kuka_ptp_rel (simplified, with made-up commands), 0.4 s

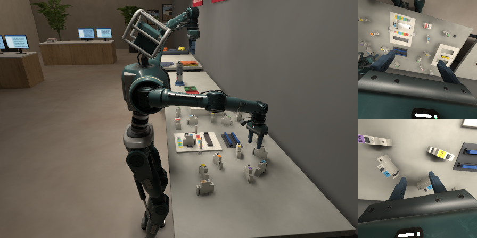R joints 92 24 -113 55 -75 73 10, 603 -218 119, -1 0 -100, -32 95 0, 58. L joints 161 37 -113 95 -34 109 -123, 306 175 555, 0 0 -100, 0 100 0, 110. Torso joints 484. Base. Camera 111 -1230 752, 7 90 -42, 100 -8 0

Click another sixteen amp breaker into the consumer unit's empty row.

R: PTP_REL {A1 -2.13, A2 3.41, A3 2.39, A4 -2.72, A5 -1.91, A6 0.51, A7 -48.51}
L: PTP_REL {A1 -0.07, A2 0.23, A3 -0.08, A4 0.55, A5 -0.10, A6 -0.36, A7 0.12}
SET_torso({t1 2.5})
